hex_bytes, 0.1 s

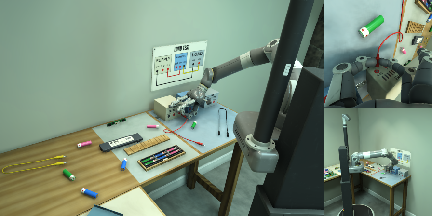R 172 720 1276, -51 77 -39, -61 -64 -46, 4, tips 0 -16 158, 30 110 168, 0 12 160, -30 110 168. Base. Camera 753, 3 47 88, 100 -6 0

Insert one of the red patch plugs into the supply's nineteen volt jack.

7EF80180480E7FE805FFF800800800800800800800800800800800800800800800
